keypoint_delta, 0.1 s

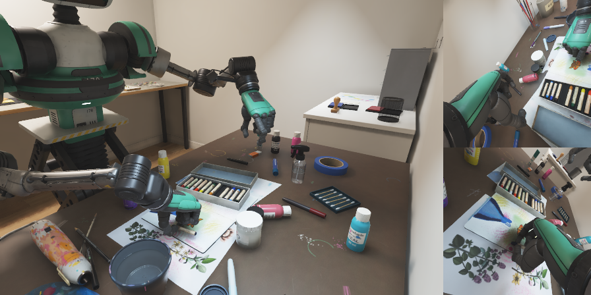R -102 401 465, 0 100 0, 61 0 79, 0, tips 16 37 106, 19 53 108, 6 45 63, -11 43 56, -22 42 51. L 87 239 648, -1 100 0, -41 0 91, 37, tips 15 -11 114, 15 -83 115, 6 -44 74, -10 -40 66, -22 -39 60. Base. Camera 406, 0 37 93, 100 0 0

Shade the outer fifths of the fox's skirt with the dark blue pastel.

R500503501497501496503501503t503516492i504483485r500500500l500500500 L500500500498500504502500496t500500500i500500500m500500500r500500500l500500500 B500500500
